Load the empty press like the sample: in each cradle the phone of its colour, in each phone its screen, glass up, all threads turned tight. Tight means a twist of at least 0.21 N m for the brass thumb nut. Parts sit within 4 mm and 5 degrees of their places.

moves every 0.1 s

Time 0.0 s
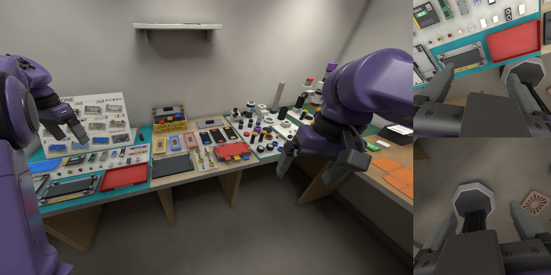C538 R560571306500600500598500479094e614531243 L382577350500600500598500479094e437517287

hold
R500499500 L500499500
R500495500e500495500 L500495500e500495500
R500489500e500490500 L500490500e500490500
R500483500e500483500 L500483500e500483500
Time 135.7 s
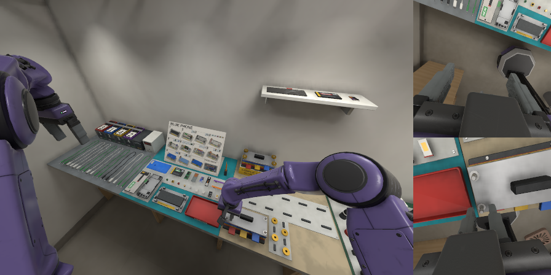C538 R527671326500600500594500465024e570554291 L382578350500600500598500479094e437517287

R538483489e530479486
R552494484500500500500e537484485
R561499482500500500513e542486482
R566502480e544489480
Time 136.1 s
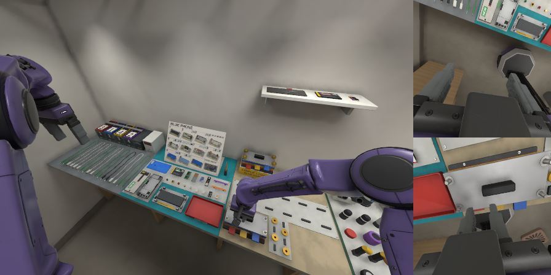C538 R539667322500600500594500465027e581547286 L382578350500600500598500479094e437517287

R567502480e544491478
R567503480e544494476
R566503480e543496474
R563503481500499500500e541498473
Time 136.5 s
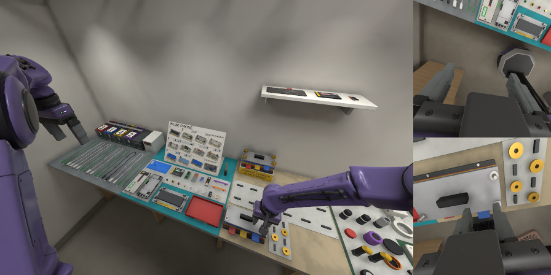C538 R563668316500600500594501465037e596545278 L382578350500600500598500479094e437517287

R557503482e537499473
R544502486e528500478
R531502490e519501485
R517501495e510501492
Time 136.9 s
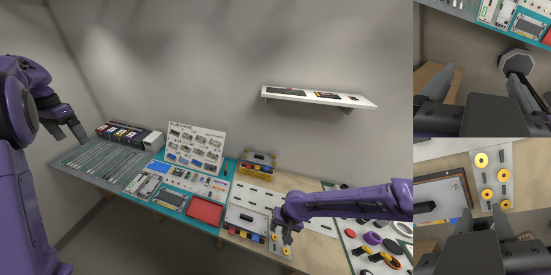C538 R579669311499600501594501466037e606545271 L382577350500600500598500479094e436517287

R508500498
hold
hold
hold
R500504500
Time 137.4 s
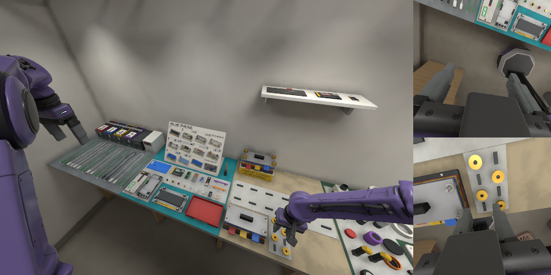C538 R581669310499600500594501466037e608545270 L382578350500600500598500479094e437517287

R500509500
R500518500
R500526500
R500533500e492521519
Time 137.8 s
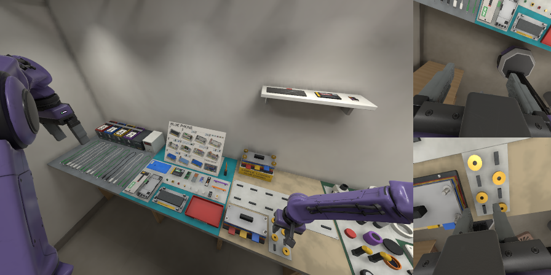C538 R581674310500600500594500466037e606548273 L382578350500600500598500479094e437517287

R500537500e492525520
R500537500e492526519
R500535500e492525517
R500528500500500499500e493520513
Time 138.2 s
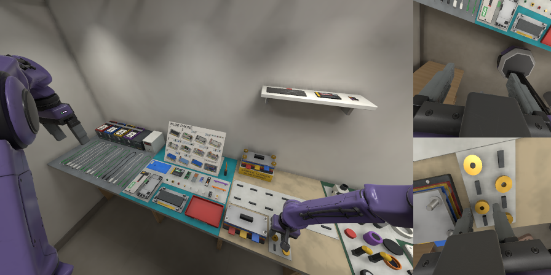C538 R581684310500600500594500466037e604556279 L382578350500600500598500479094e437517287

R500520499
R500511500
hold
hold
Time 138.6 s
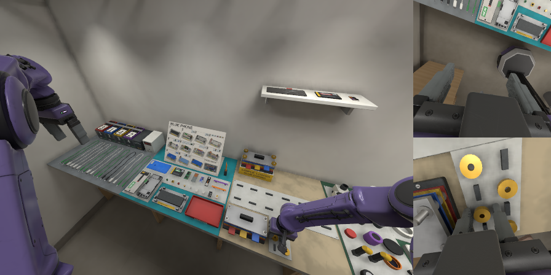C538 R581691310500600500594499466037e602560281 L382578350500600500598500479094e437517287

hold
R500500499500500500480
hold
hold
